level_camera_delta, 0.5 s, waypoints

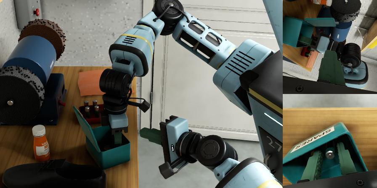R -63 707 932, 0 100 -1, 25 0 -97, 27. L 21 557 778, -72 21 66, -16 -98 14, 0. Camera 758, 1 50 87, 100 -2 0

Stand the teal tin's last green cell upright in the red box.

R500500500500500500473 L500500500500500500501
